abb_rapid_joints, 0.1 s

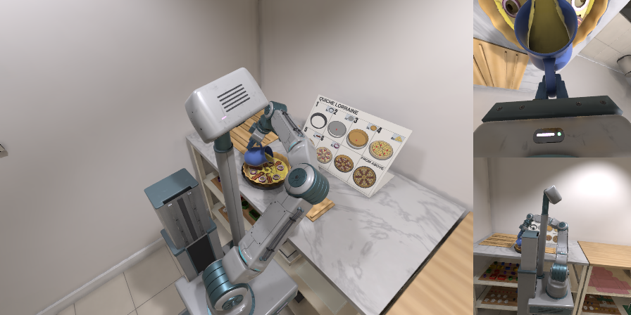R joints -78 52 83 79 -25 74 122, -321 421 151, -46 -26 -85, 49 -87 0, 13. Torso joints 377. Base. Camera 358 -87 820, -64 40 -65, 60 79 -10
MoveAbsJ [-78.3,51.5,82.6,78.5,-24.6,73.6,121.9], vmax, fine, tool0;
g_MoveTo 12.6;
Set_torso [376.5];
Set_base [0.0,0.0,0.0];

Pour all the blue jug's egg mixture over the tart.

MoveAbsJ [-78.3,51.4,82.6,78.3,-24.6,73.8,121.9], vmax, fine, tool0;
g_MoveTo 0.3;
